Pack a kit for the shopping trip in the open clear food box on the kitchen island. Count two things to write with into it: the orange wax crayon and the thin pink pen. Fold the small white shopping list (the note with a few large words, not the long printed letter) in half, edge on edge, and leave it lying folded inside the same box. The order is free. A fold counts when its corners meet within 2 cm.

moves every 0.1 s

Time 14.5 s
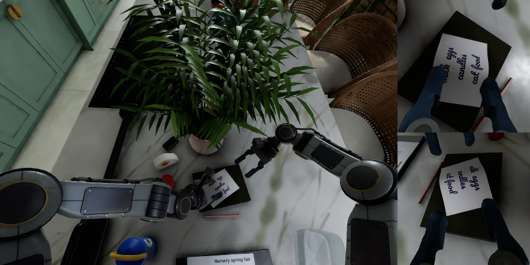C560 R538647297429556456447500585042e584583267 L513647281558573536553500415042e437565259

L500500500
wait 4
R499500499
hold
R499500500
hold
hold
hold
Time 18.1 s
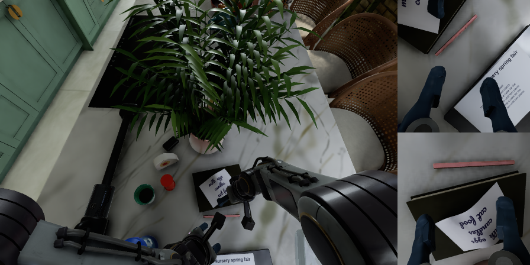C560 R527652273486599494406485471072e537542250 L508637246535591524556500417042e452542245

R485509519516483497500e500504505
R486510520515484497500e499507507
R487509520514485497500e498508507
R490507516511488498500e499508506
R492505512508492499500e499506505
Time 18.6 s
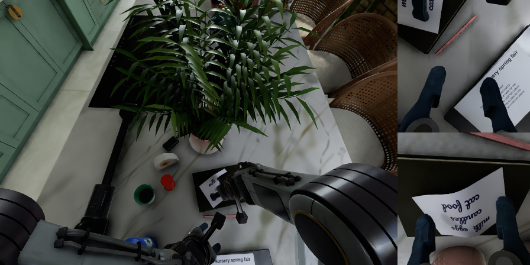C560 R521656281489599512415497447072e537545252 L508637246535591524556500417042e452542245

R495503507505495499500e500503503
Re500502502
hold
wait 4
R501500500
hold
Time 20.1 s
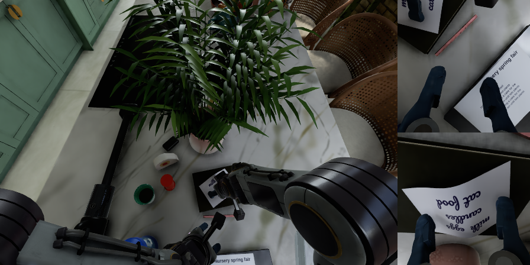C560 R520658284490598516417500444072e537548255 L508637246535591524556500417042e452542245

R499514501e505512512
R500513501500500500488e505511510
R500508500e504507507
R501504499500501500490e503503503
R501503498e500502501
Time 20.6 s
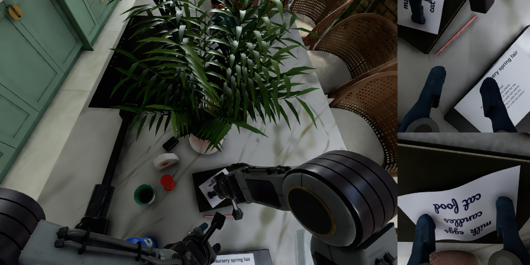C560 R520663284489598516417500444071e539551259 L508637246535591524556500417042e452542245

R501503498500500500490
R501503497500500500490
R501503497500500500490
R501503497500500500490
R501504497500500500490
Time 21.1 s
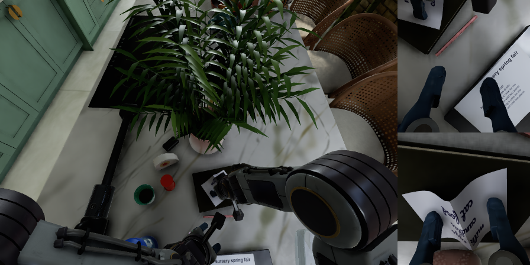C560 R520662284489598516417500444051e540551258 L508637246535591524556500417042e452542245

R502504497500500500490
R502504497499500500490
R501504497499500499490
R501504497499500499490
R500504497500500500490
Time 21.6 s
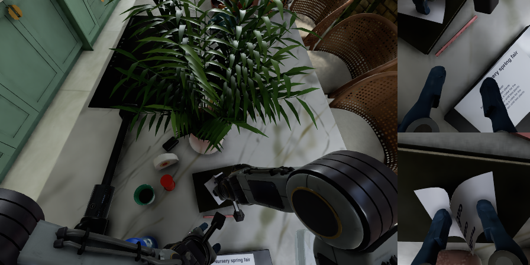C560 R520662283489598516417500444031e540550258 L508637246535591524556500417042e452542245

R502504497500500500490
R502504497500500500490
R501504497499500500490
R501503497499500500492
R501503498500500500495
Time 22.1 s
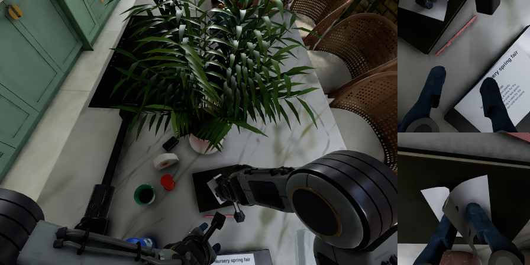C560 R521662283489598516417500444005e540551258 L508637246535591524556500417042e452542245

hold
hold
hold
R501497497
R503490495
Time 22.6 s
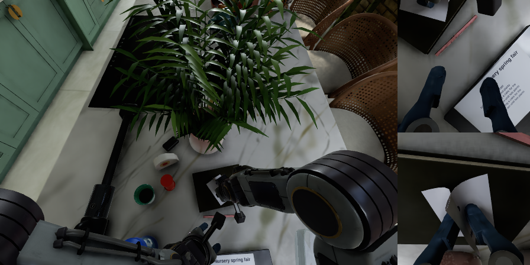C560 R521662282489598516417500444002e540550258 L508637246535591524556500417042e452542245

R505478492
R509468489
R514459486
R519455483
R522456484
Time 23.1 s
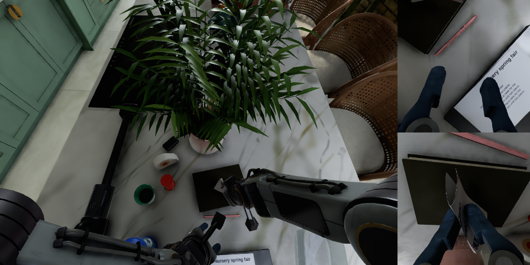C560 R526647277489598517417500444002e546538249 L508637246535591524556500417042e452542245

R523462485
R520472489
R515480492
R509489496499500499500
hold
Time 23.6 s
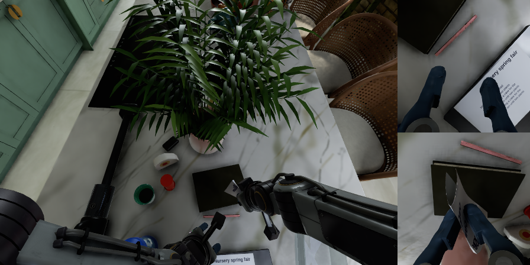C560 R533637273489598516417500444002e554529237 L508637246535591524556500417042e452542245

hold
hold
B499500500
B492500499
B480501498
B466502497
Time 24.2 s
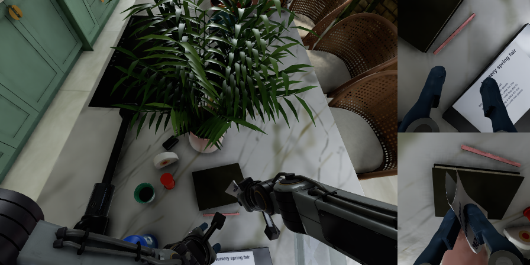C561 R535639269490598516416500445002e555532232 L509640243535591523555501416042e453545241

R500501497 B454502496
B445502495
B439502495
B436502495
B437503494
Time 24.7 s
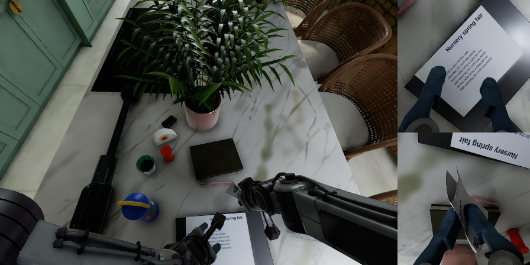C560 R535638269490598516417500444002e556531234 L510638243535591523556500417042e454543242

B442503494
B451502495
B462501497
B475501498
B489500499
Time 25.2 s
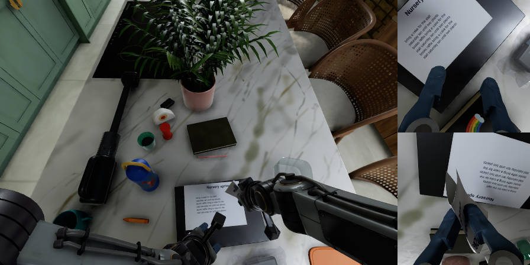C560 R533637275490598516418500443002e554530240 L508638248534591524557500418042e452543247

hold
hold
hold
hold
hold
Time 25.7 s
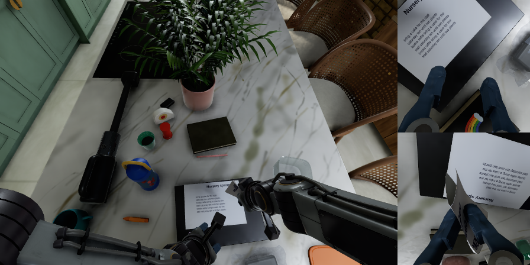C560 R533638274490598516417500444002e554530238 L508638247535591524556500417042e452543246

hold
R500500501500502501500 L495497504500501500497
R500500502499504502500 L489493509500502499500
R501500504499508503500 L478486518500503498500
R501500506498512505500 L469480525501504498500
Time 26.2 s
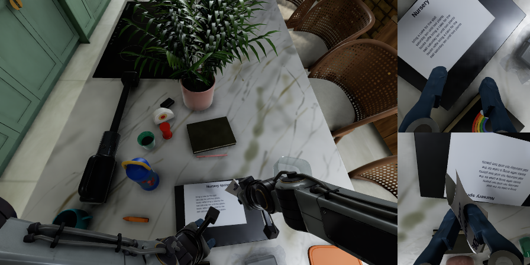C560 R534637275488598516414498449002e555531239 L504635251536590523554500416039e445543246

R502500507497515506500 L461475531501506498500
R502499508497517507500 L457472535501507497500
R502499508497519507500 L454471537501507497500
R502499509497519507500 L453470538501507497500
R502500509497519508500 L453470538501507497500
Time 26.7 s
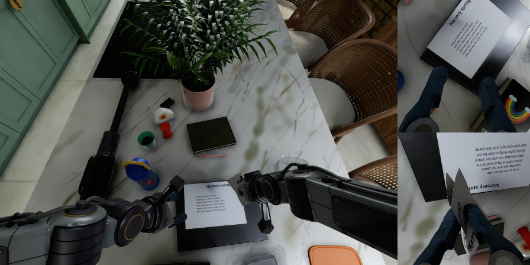C560 R535637278482597515405487473002e561532241 L485623266542588520545499411039e415546236

R502500508497519508500 L453469538501507497500
R502499508497519508500 L453469538501507497500
R502499509497519507500 L452470538501507497500
R502499509497519507500 L450472537501508497500
R502500509497518507500 L448476534501510496500
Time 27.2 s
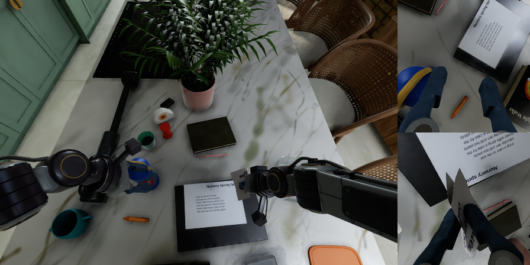C560 R535637282475595517403475501002e566533243 L465610281549585516535498406039e401551226

R502499508497518508500 L446490522502512495500
R503499509497519508500 L447506507502515493500
R503499509497519508500 L458525488502516493500
R502500509497519508500 L470539472502515494500
R502500509497519508500 L483548462502513495500
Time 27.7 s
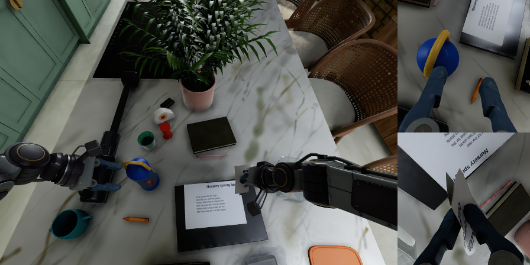C560 R536637286469593520411464529002e572535244 L446617279560580507514498401039e393558220

R502499508497518507500 L490551457501512495500e477535480
R502499508497517507500 L493552456501511495500
R502499508497515506500 L494552457501511497500
R502500507498512505500 L494556462501510501500
R502500505499509504500 L495558469501508506500
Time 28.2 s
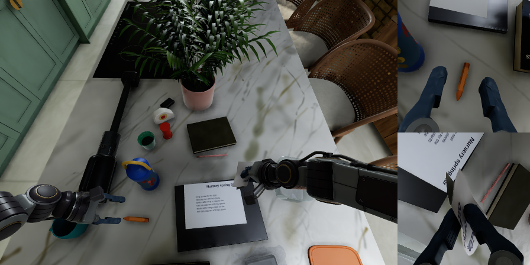C560 R536637290466591524424458550002e575538246 L442641264564577498497500400039e384574214

L496556480501505511500
L497549490500502515500
R500500500500501500500 L497538497500501514500
L498526500501500511500
L499514500
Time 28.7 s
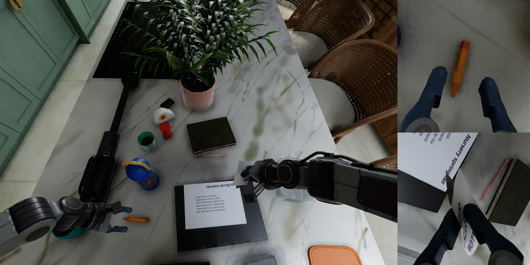C560 R537637289465591525426458552002e577538245 L442657258551586497494500400039e388573220

hold
hold
L500500500
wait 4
R499500501 L499500501
hold
hold
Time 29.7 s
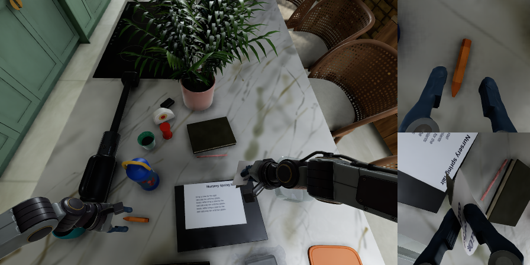C560 R537637290465591525426458552002e577538246 L442659258549587498495500400039e388573221

hold
hold
L499501500500500503500
L499503500500500505500
L498505500500500509500
L497506500500501513500
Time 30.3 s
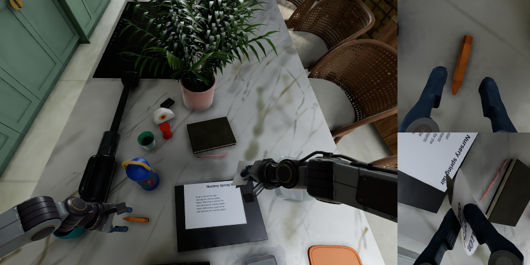C560 R537637290465591525426458552002e577538246 L442660258543590498495500400039e389572223

L496507500501501515500
L496508501501501515500
L497512500501501511500
L498515500500500507500
L499517500500500504500
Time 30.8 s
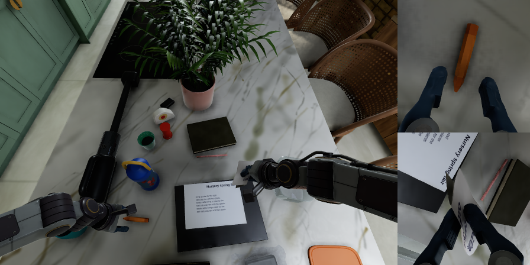C560 R537637290465591525426458552002e577538246 L440665258527596498493499400039e394569231

L499516500
L500511499
L500506500
hold
L500500500500500500461
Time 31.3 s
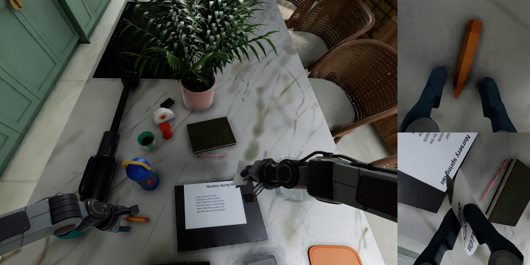C560 R537637290465591525426458552002e577538246 L440668258525597498493499400039e395571234

hold
hold
hold
hold
hold
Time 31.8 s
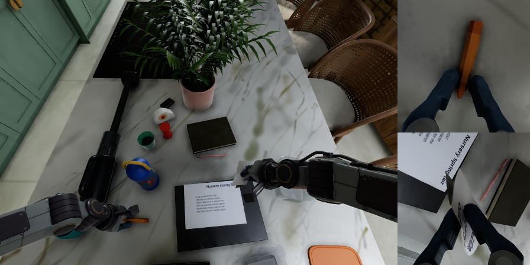C560 R537637290465591525426458552002e577538246 L440668258525597498493499400014e395571234

hold
hold
hold
hold
R501499500500502500500 L502494499
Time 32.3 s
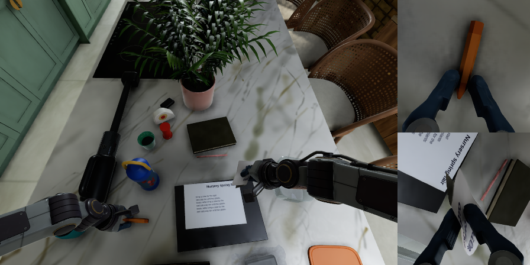C560 R537637290465591525426458552002e577538246 L440668258525597498493499400012e395571234

R501499501501505500500 L504485499
R501499501503508500500 L509472497
R501499501504511500500 L515462496499499499500
R501499501505512500500 L526456495498497499500
R501499501505512500500 L536455496497495498500e512476499
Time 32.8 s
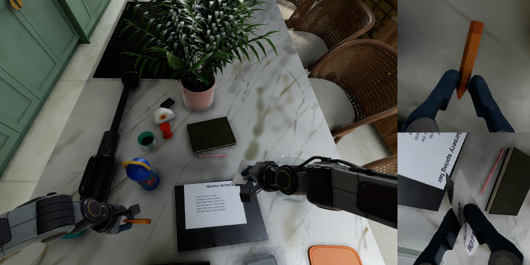C560 R538636290469589533433455559002e576537245 L446655257526597498496499400012e396564231

R501499502505512500500 L547460497495492498500e520477510
R501499502504512500500 L555467498494489497500
R501498502504512500500 L560474502493487496500
R501498502504513500500 L563479507492486495500
R502499501505513500500 L562483516491485495500
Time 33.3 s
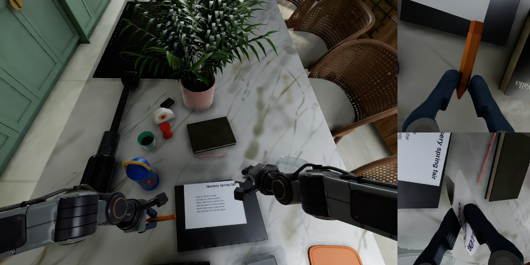C560 R538636291476587544445451568002e572535244 L470642258530595494512490401012e408555238

R501499501505512501500 L560486524491484495500
R502499501505512501500 L557490533491484494500
R502498502505512500500 L553492539491484494500
R501498501504512500500 L546495541492484495500
R501499501504512500500 L539496540493486495500
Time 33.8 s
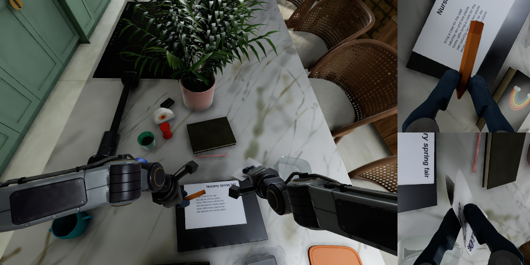C560 R539635291485583553458446573002e566534244 L492638273538592489533475409012e424556251

R501499501504511500500 L529498533495489496500
R501499501504509500500 L521499525497492497500
L512500515
hold
hold
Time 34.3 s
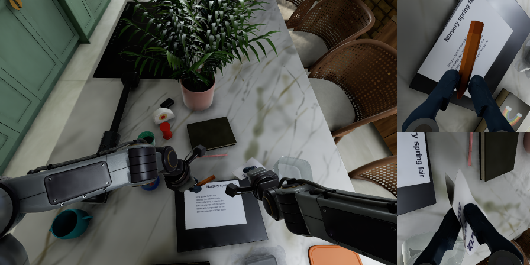C560 R539635292490581558465443574002e559533243 L498638281542590489540471413012e431559255

hold
hold
B501499497
B504497488
B507494475
R501500501 B510490461
